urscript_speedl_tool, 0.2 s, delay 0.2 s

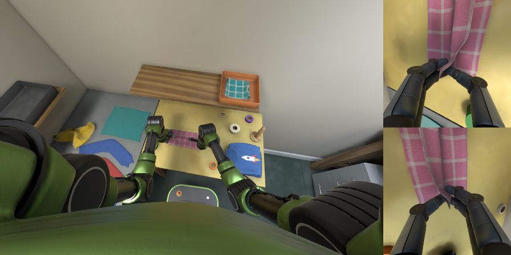R 58 923 369, -6 90 43, 16 -41 90, 0, tips 0 -3 145, 12 4 147, -12 3 147. L -150 924 408, 26 89 37, -17 42 -89, 0, tips 0 2 141, 12 -6 145, -12 -4 145. Base. Camera 957, 0 89 46, 100 0 0

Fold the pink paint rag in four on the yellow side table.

speedl(in_tool([-0.003, -0.011, -0.001, 0.04, 0.00, -0.01]), a=5) # right
rq_move(255) # right
set_thumb([0.000, 0.000, 0.000]) # right
set_index([0.000, 0.000, 0.000]) # right
set_middle([0.000, 0.000, 0.000]) # right
speedl(in_tool([0.001, 0.005, 0.002, -0.05, -0.01, 0.01]), a=5) # left
rq_move(255) # left
set_thumb([0.000, 0.000, 0.000]) # left
set_index([0.000, 0.000, 0.000]) # left
set_middle([0.000, 0.000, 0.000]) # left
set_base([0.000, 0.000, 0.00])
